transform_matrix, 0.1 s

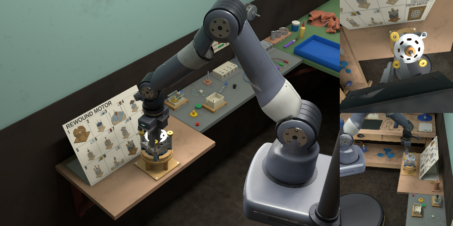R 505 -14 159, -1 0 -100, -25 -97 0, 19. Base. Camera 54 1064 1189, 27 -74 -62, -94 -34 -1
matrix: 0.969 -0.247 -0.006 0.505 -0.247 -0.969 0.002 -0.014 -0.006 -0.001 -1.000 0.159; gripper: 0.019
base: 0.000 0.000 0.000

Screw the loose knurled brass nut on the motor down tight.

matrix: 0.939 -0.343 -0.006 0.505 -0.343 -0.939 0.002 -0.014 -0.006 0.000 -1.000 0.159; gripper: 0.009
